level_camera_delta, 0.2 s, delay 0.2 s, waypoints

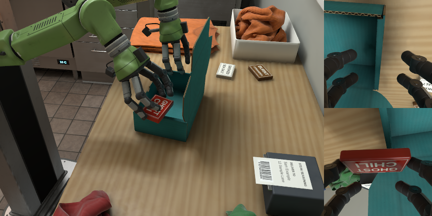R -12 478 624, 57 76 -31, 47 0 88, 81, tips 18 -51 147, 18 46 147, -18 33 146, -18 -32 146. L 53 518 860, 22 97 -14, 28 7 96, 59, tips 18 38 147, 18 -36 147, -18 -36 147, -18 36 147. Base. Camera 613, 0 63 78, 100 0 0

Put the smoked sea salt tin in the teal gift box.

R540500600500490500484t500505500i499491499m500502500r500497500 L520460550503479488546t500522500i500475499m500476499r500524499 B500500500
